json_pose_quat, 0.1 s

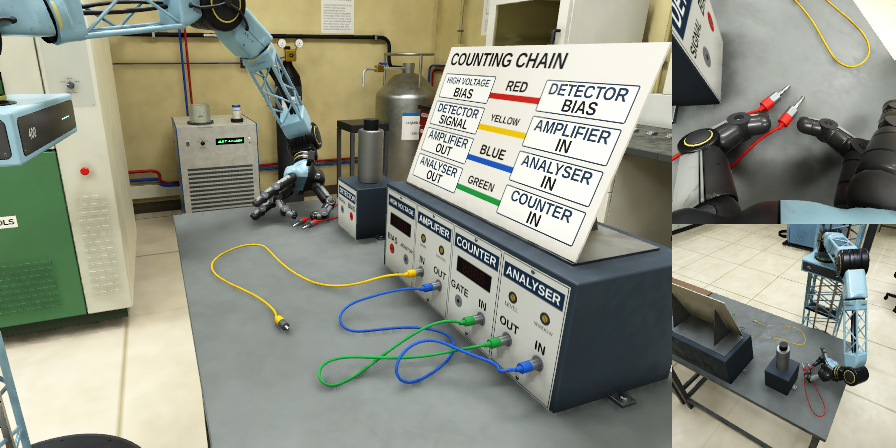R 668 255 15, -18 -77 -61, -98 10 15, 32, tips 0 -28 158, 30 124 157, 0 26 160, -30 125 157. Camera 442 -917 418, 24 91 -33, 97 -26 0
{"arm": {"position": [0.668, 0.255, 0.015], "rotation": [0.369, 0.625, -0.645, 0.240], "gripper": 0.032, "thumb": [0.000, -0.028, 0.158], "index": [0.030, 0.124, 0.157], "middle": [0.000, 0.026, 0.160], "ring": [-0.030, 0.125, 0.157]}}

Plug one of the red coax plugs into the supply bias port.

{"arm": {"position": [0.667, 0.253, 0.011], "middle": [0.000, 0.027, 0.160], "ring": [-0.030, 0.125, 0.156]}}
